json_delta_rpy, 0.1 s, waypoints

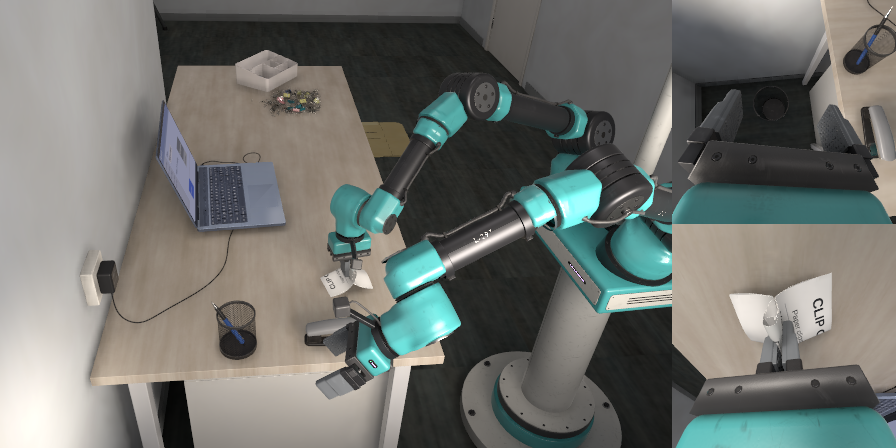R 736 42 40, 0 0 -100, 99 14 0, 3. L 860 492 210, 76 -14 -64, -27 -95 -12, 94. Camera 1002 1141 965, -17 -80 -57, -98 17 4

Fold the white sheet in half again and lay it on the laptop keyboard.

{"right": {"position": {"x": -0.1, "y": -0.3, "z": 43.4}, "rotation": {"roll": -0.2, "pitch": -0.2, "yaw": -0.1}, "grip": 0.05}, "left": {"position": {"x": -0.1, "y": 0.0, "z": 0.1}, "rotation": {"roll": 0.1, "pitch": 0.0, "yaw": -0.7}}}
